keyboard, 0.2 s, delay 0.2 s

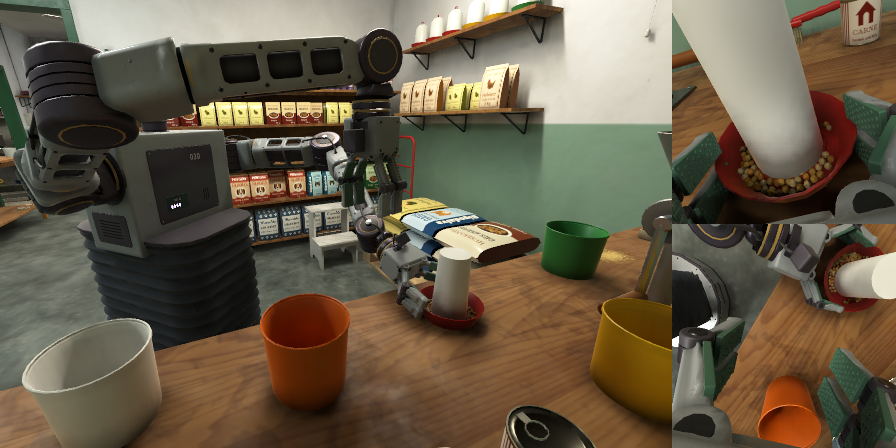R 60 143 528, 1 100 -1, 62 -1 -78, 80. L 207 342 521, 54 31 -79, -83 0 -56, 106. Camera 369, -1 33 95, 100 2 0

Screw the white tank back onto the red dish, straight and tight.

R> d1 w1 L> x1
